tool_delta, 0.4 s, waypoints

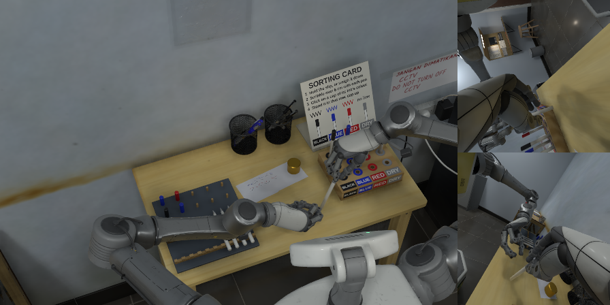R 251 1449 1099, -29 95 -14, -94 -31 -15, 2, tips 17 41 134, 26 59 135, 7 60 135, -11 45 62. L 166 1524 1047, 45 43 78, -85 -5 52, 18, tips 16 -34 134, 25 -68 135, 7 -68 135, -11 -43 71. Base. Camera 1602, -3 77 63, 100 3 0

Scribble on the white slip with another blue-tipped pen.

R485483432535487518498t500513495i498493497m499493496r500500499 L511572440490546451499t501499499m500500500r500501499 B500500500
